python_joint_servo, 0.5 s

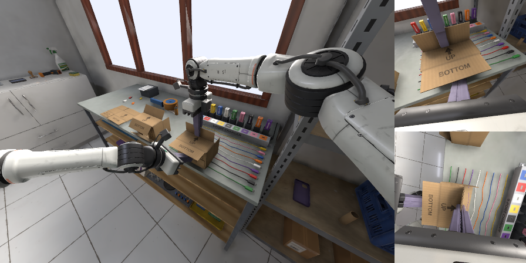R joints 108 1 -120 45 -57 83 -12, 600 -68 123, 1 -1 -100, 76 -65 2, 2. L joints 86 36 -105 109 -131 32 43, 526 -22 47, 46 -61 -65, -80 -61 0, 0. Torso joints 316. Base. Head -7 38. Camera 155 -10 478, 78 -9 -61, -12 -99 0
right.servo_j([1.882, 0.024, -2.099, 0.787, -0.998, 1.449, -0.213])
right.gripper.move(0.002)
left.servo_j([1.501, 0.625, -1.829, 1.897, -2.284, 0.553, 0.746])
left.gripper.move(0.000)
torso.move(0.316)
base.move(0.000, 0.000, 0.000)
head.move(-0.120, 0.661)

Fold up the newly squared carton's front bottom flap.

right.servo_j([1.874, 0.032, -2.097, 0.807, -0.993, 1.436, -0.212])
right.gripper.move(0.000)
left.servo_j([1.511, 0.681, -1.821, 1.968, -2.298, 0.569, 0.757])
